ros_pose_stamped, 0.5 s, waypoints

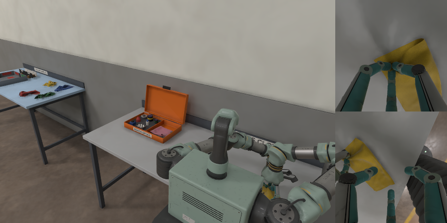R 401 -127 140, 0 1 -100, -96 28 0, 70, tips 0 -43 147, 37 21 147, -37 21 147. L 585 -103 24, 9 -5 -99, -61 -79 -2, 2, tips 0 11 144, 8 -4 143, -7 -3 142. Base. Camera -548 -226 966, 72 54 -43, 60 -80 1
right_pose: {position: {x: 0.4011, y: -0.1275, z: 0.1396}, orientation: {x: -0.601, y: 0.799, z: 0.003, w: 0.002}}
right_gripper: {position: 0.0696}
right_thumb: {thumb_x: 0.0000, thumb_y: -0.0426, thumb_z: 0.1466}
right_index: {index_x: 0.0371, index_y: 0.0212, index_z: 0.1467}
right_middle: {middle_x: -0.0374, middle_y: 0.0214, middle_z: 0.1465}
left_pose: {position: {x: 0.5848, y: -0.1027, z: 0.0244}, orientation: {x: 0.945, y: -0.323, z: 0.052, w: 0.009}}
left_gripper: {position: 0.0024}
left_thumb: {thumb_x: 0.0000, thumb_y: 0.0110, thumb_z: 0.1442}
left_index: {index_x: 0.0078, index_y: -0.0041, index_z: 0.1428}
left_middle: {middle_x: -0.0074, middle_y: -0.0026, middle_z: 0.1423}
base: {forward: 0.0000, left: 0.0000, turn_left: 0.000}

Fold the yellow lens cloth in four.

right_pose: {position: {x: 0.4014, y: -0.1273, z: 0.1395}, orientation: {x: -0.600, y: 0.800, z: 0.003, w: 0.001}}
right_thumb: {thumb_x: 0.0000, thumb_y: -0.0421, thumb_z: 0.1466}
right_index: {index_x: 0.0365, index_y: 0.0210, index_z: 0.1467}
right_middle: {middle_x: -0.0369, middle_y: 0.0213, middle_z: 0.1465}
left_pose: {position: {x: 0.5902, y: -0.1021, z: 0.0234}, orientation: {x: 0.941, y: -0.333, z: 0.059, w: 0.008}}
left_gripper: {position: 0.0000}
left_thumb: {thumb_x: 0.0000, thumb_y: -0.0003, thumb_z: 0.1379}
left_index: {index_x: -0.0051, index_y: 0.0027, index_z: 0.1353}
left_middle: {middle_x: 0.0046, middle_y: 0.0030, middle_z: 0.1349}
base: {forward: 0.0000, left: -0.0001, turn_left: 0.000}
